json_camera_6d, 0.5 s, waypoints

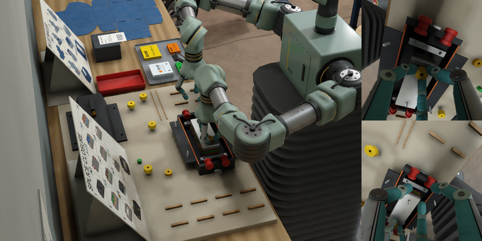R 47 -90 1947, 3 78 63, 96 -18 19, 40, tips 0 -28 146, 24 14 147, -24 14 146. L 94 55 1834, 3 78 62, -41 58 -71, 19, tips 0 18 145, 16 -8 146, -14 -7 145. Base. Camera 1291, -2 -78 -62
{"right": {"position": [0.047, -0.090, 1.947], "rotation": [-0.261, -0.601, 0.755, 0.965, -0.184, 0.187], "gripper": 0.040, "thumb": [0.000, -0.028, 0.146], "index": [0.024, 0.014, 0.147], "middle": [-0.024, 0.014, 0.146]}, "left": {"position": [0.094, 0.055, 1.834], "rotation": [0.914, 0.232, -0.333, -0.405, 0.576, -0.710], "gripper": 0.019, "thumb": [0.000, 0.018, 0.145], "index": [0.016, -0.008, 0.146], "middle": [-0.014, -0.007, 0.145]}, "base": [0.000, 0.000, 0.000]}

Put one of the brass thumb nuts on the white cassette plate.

{"right": {"position": [0.047, -0.090, 1.948], "rotation": [-0.261, -0.601, 0.756, 0.965, -0.184, 0.187], "gripper": 0.040, "thumb": [0.000, -0.029, 0.147], "index": [0.024, 0.014, 0.146], "middle": [-0.024, 0.014, 0.147]}, "left": {"position": [0.095, 0.056, 1.835], "rotation": [-0.078, 0.622, -0.779, -0.997, -0.031, 0.075], "gripper": 0.004, "thumb": [0.000, 0.010, 0.142], "index": [0.004, -0.002, 0.140], "middle": [-0.004, -0.003, 0.140]}, "base": [0.000, 0.000, 0.000]}
